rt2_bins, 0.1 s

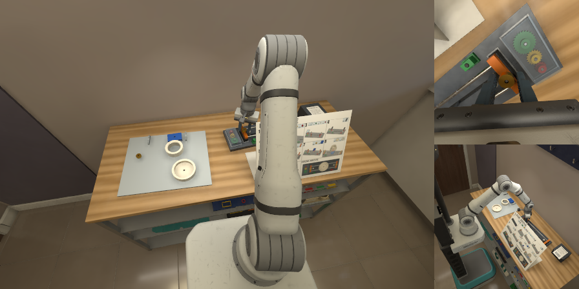R 615 -99 76, 1 0 -100, 44 90 0, 33. Base. Head -9 52. Camera -2 138 763, 61 -9 -78, -15 -99 0

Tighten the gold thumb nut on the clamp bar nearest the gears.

0 128 128 128 128 128 128 224 128 128 128 128 128
